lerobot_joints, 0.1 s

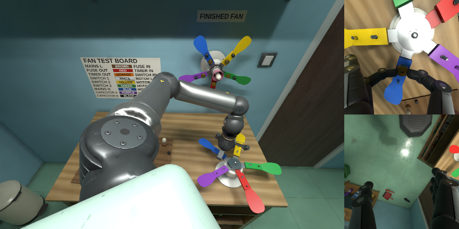R joints -39 143 49 102 -77 37 54, 521 -270 453, 0 0 -100, 0 100 0, 126, tips 0 -75 145, 23 74 147, 0 74 147, -23 74 147. L joints 69 57 -86 96 -76 -17 157, 512 356 118, 7 4 -100, -86 -50 -8, 17, tips 0 19 129, 23 -97 134, 0 -15 129, -23 -103 128. Torso joints 872. Base. Head 64 42. Camera 92 75 785, 32 66 -67, 90 -44 0
{"right_j1.pos": -38.7, "right_j2.pos": 142.8, "right_j3.pos": 49.0, "right_j4.pos": 101.6, "right_j5.pos": -77.1, "right_j6.pos": 36.6, "right_j7.pos": 53.9, "right_grip.pos": 100, "right_thumb_x.pos": 0.0, "right_thumb_y.pos": -75.3, "right_thumb_z.pos": 145.1, "right_index_x.pos": 23.0, "right_index_y.pos": 73.6, "right_index_z.pos": 146.7, "right_middle_x.pos": 0.0, "right_middle_y.pos": 73.6, "right_middle_z.pos": 146.7, "right_ring_x.pos": -23.0, "right_ring_y.pos": 73.6, "right_ring_z.pos": 146.7, "left_j1.pos": 69.3, "left_j2.pos": 57.1, "left_j3.pos": -85.9, "left_j4.pos": 95.8, "left_j5.pos": -75.9, "left_j6.pos": -16.7, "left_j7.pos": 156.8, "left_grip.pos": 13, "left_thumb_x.pos": 0.0, "left_thumb_y.pos": 19.3, "left_thumb_z.pos": 128.9, "left_index_x.pos": 23.0, "left_index_y.pos": -96.6, "left_index_z.pos": 134.4, "left_middle_x.pos": 0.0, "left_middle_y.pos": -15.3, "left_middle_z.pos": 129.0, "left_ring_x.pos": -23.0, "left_ring_y.pos": -103.3, "left_ring_z.pos": 128.5, "t1.pos": 872.1, "forward.pos": 0.0, "left.pos": 0.0, "turn_left.pos": 0.0, "pan.pos": 63.8, "tilt.pos": 42.3}

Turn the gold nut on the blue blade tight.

{"right_j1.pos": -38.7, "right_j2.pos": 142.8, "right_j3.pos": 49.0, "right_j4.pos": 101.5, "right_j5.pos": -77.1, "right_j6.pos": 36.6, "right_j7.pos": 53.9, "right_grip.pos": 100, "right_thumb_x.pos": 0.0, "right_thumb_y.pos": -75.3, "right_thumb_z.pos": 145.1, "right_index_x.pos": 23.0, "right_index_y.pos": 73.6, "right_index_z.pos": 146.8, "right_middle_x.pos": 0.0, "right_middle_y.pos": 73.6, "right_middle_z.pos": 146.8, "right_ring_x.pos": -23.0, "right_ring_y.pos": 73.6, "right_ring_z.pos": 146.8, "left_j1.pos": 69.2, "left_j2.pos": 57.0, "left_j3.pos": -86.0, "left_j4.pos": 95.6, "left_j5.pos": -75.8, "left_j6.pos": -16.8, "left_j7.pos": 156.6, "left_grip.pos": 2, "left_thumb_x.pos": 0.0, "left_thumb_y.pos": 4.7, "left_thumb_z.pos": 120.3, "left_index_x.pos": 23.0, "left_index_y.pos": -99.8, "left_index_z.pos": 131.8, "left_middle_x.pos": 0.0, "left_middle_y.pos": 5.6, "left_middle_z.pos": 116.7, "left_ring_x.pos": -23.0, "left_ring_y.pos": -103.9, "left_ring_z.pos": 128.5, "t1.pos": 872.0, "forward.pos": 0.0, "left.pos": 0.0, "turn_left.pos": 0.0, "pan.pos": 63.8, "tilt.pos": 42.3}
